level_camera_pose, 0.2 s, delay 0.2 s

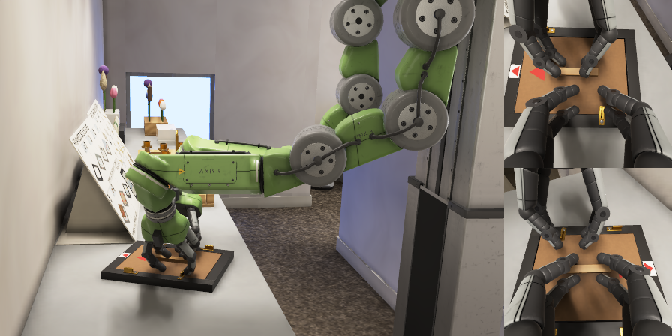R -165 467 1181, -14 74 -66, -98 -1 20, 26, tips 19 -21 146, 18 21 147, -18 20 147, -18 -21 146. L -150 467 1114, 11 87 48, 98 -1 -20, 26, tips 18 21 146, 18 -21 146, -18 -21 147, -18 33 149. Base. Camera 510, 1 23 97, 100 -4 0
R459617545486574434402499520026t500500500i500500500m500500500r500500500 L462617529511587548598499480026t500500500i500500500m500500500r500500500 B500500500

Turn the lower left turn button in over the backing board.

R460621545487574434402500519026m500505502r500502502 L462614527510587549598500480026m500501500r500476496
